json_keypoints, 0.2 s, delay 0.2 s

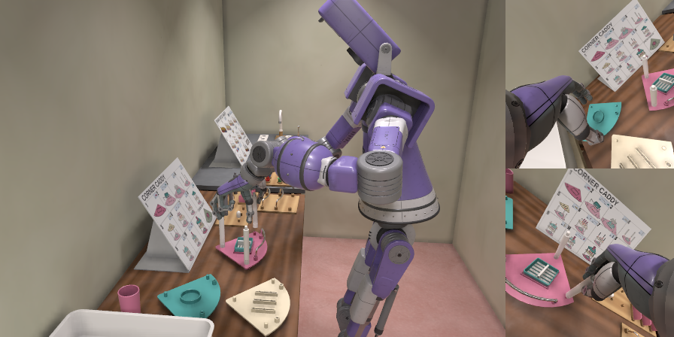R 412 -69 941, 0 0 -100, 100 1 0, 11, tips 15 32 124, 24 58 125, 6 58 125, -11 43 56. L 414 314 1052, 0 0 -100, -97 25 0, 70, tips 15 -4 124, 24 -89 125, 7 -89 125, -10 -40 66. Base. Camera 202 1408 1566, 14 -94 -32, -99 -14 -1
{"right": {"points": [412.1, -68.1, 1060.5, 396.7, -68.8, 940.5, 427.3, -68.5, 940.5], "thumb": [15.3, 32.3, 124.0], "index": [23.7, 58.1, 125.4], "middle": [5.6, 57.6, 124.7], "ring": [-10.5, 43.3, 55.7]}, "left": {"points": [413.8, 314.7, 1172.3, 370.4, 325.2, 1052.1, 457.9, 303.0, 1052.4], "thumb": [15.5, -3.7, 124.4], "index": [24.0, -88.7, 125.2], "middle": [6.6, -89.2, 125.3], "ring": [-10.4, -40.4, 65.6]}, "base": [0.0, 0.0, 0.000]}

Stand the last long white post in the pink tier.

{"right": {"points": [411.9, -67.7, 1058.3, 402.7, -68.9, 938.2, 422.7, -68.7, 938.4], "thumb": [16.4, 40.7, 121.8], "index": [22.5, 52.3, 123.4], "middle": [5.5, 54.1, 123.1]}, "left": {"points": [413.8, 315.0, 1172.2, 370.3, 325.5, 1052.0, 457.9, 303.3, 1052.3], "thumb": [15.6, -3.0, 124.4], "index": [24.0, -88.8, 125.2], "middle": [6.6, -88.9, 125.2], "ring": [-10.3, -40.4, 65.7]}, "base": [-0.1, 0.1, 0.000]}
